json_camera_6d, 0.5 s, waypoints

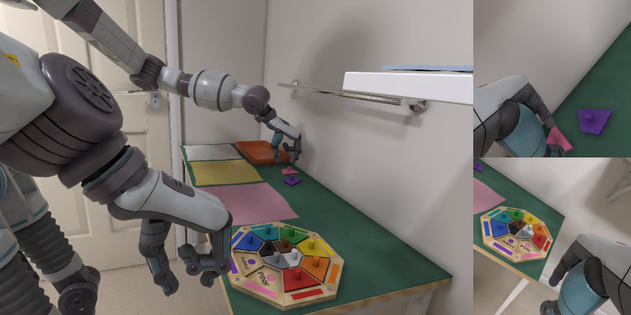R -63 161 356, -4 95 32, 96 -5 27, 14, tips 22 33 153, 23 82 155, 9 54 93. L 189 5 1016, 1 91 42, -100 0 3, 18, tips 21 -31 153, 23 -85 155, 8 -54 93. Base. Camera 1128, 3 -95 -31
{"right": {"position": [-0.063, 0.161, 0.356], "rotation": [-0.274, -0.320, 0.907, 0.961, -0.049, 0.273], "gripper": 0.014, "thumb": [0.022, 0.033, 0.153], "index": [0.023, 0.082, 0.155], "middle": [0.009, 0.054, 0.093]}, "left": {"position": [0.189, 0.005, 1.016], "rotation": [-0.022, 0.423, -0.906, -1.000, 0.003, 0.026], "gripper": 0.018, "thumb": [0.021, -0.031, 0.153], "index": [0.023, -0.085, 0.155], "middle": [0.008, -0.054, 0.093]}, "base": [0.000, 0.000, 0.000]}

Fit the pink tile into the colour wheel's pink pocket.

{"right": {"position": [-0.063, 0.162, 0.356], "rotation": [-0.272, -0.319, 0.908, 0.961, -0.046, 0.272], "gripper": 0.014, "thumb": [0.022, 0.033, 0.153], "index": [0.023, 0.082, 0.155], "middle": [0.009, 0.054, 0.093]}, "left": {"position": [0.211, 0.004, 1.042], "rotation": [-0.020, 0.432, -0.902, -1.000, 0.004, 0.024], "gripper": 0.017, "thumb": [0.022, -0.031, 0.153], "index": [0.023, -0.085, 0.155], "middle": [0.008, -0.054, 0.093]}, "base": [0.000, 0.000, 0.000]}
